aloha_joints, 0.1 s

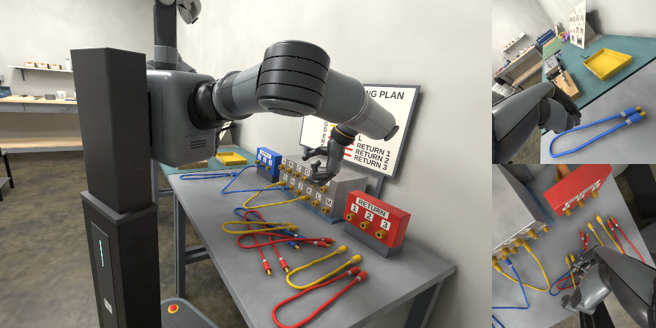R joints 96 145 -115 121 -62 79 -97, 303 -371 1056, 10 86 -49, -6 -49 -87, 48, tips 17 14 123, 26 79 124, 6 79 125, -13 40 67. L joints 111 57 -120 119 -107 79 -31, 458 189 952, 9 -2 -100, -44 -90 -2, 0, tips 17 -45 123, 24 -54 124, 6 -50 124, -13 -40 65. Torso joints 685. Base. Camera -397 -628 1279, 77 56 -30, 60 -80 8
[1.930, 1.002, -2.094, 2.073, -1.875, 1.387, -0.549, 0.00, 0.017, -0.045, 0.123, 0.024, -0.054, 0.124, 0.006, -0.050, 0.124, -0.013, -0.040, 0.065, 1.674, 2.535, -2.002, 2.109, -1.088, 1.381, -1.692, 0.50, 0.017, 0.014, 0.123, 0.026, 0.079, 0.124, 0.006, 0.079, 0.125, -0.013, 0.040, 0.067, 0.685, 0.000, 0.000, 0.000]

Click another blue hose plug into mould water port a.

[1.915, 1.065, -2.142, 2.164, -1.898, 1.393, -0.531, 0.00, 0.017, -0.048, 0.122, 0.024, -0.053, 0.123, 0.006, -0.049, 0.123, -0.013, -0.040, 0.062, 1.675, 2.534, -2.002, 2.109, -1.088, 1.380, -1.691, 0.50, 0.017, 0.014, 0.123, 0.026, 0.079, 0.124, 0.006, 0.079, 0.125, -0.013, 0.040, 0.066, 0.685, 0.000, 0.000, 0.000]
